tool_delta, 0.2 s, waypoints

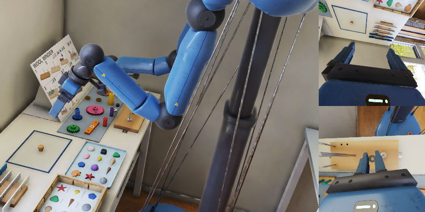R 12 974 1674, 52 85 -3, -5 0 -100, 20. L -223 715 1154, -42 90 9, -20 0 -98, 94. Base. Camera 1071, 8 50 86, 99 -15 0

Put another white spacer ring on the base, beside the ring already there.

R509476510511501484480 L500500500 B500500500
